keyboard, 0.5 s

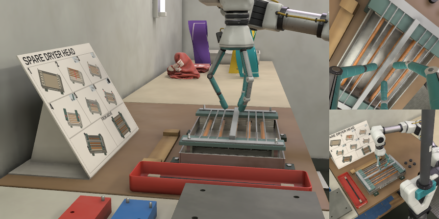R 180 229 1108, 1 100 0, 99 -1 -12, 40, tips 0 -24 199, 24 14 200, -24 14 199. Camera 325, 0 21 98, 100 0 0

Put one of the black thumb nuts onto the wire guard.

> d33 f2 w124 k1 q34 x6 thumb 0 0 1 index -8 -5 0 middle 8 -5 0
